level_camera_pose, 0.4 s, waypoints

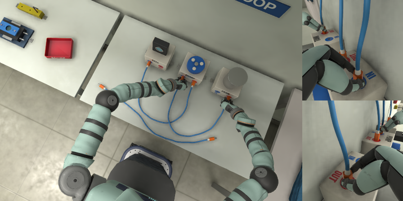R 412 1165 221, 39 68 62, -90 14 41, 4, tips 14 29 104, 13 54 106, 6 38 52. L 171 1165 335, 24 64 73, -90 -14 42, 6, tips 14 -27 104, 13 -52 106, 6 -38 52. Base. Camera 1214, 0 98 18, 100 0 0
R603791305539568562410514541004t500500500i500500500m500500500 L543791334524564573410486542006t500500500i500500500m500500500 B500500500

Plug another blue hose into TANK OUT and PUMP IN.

R603791305539569562410514541012t500493500i500506499m500500501 L543791334524564573410486542014t500507500i500493500m500500502 B500499500
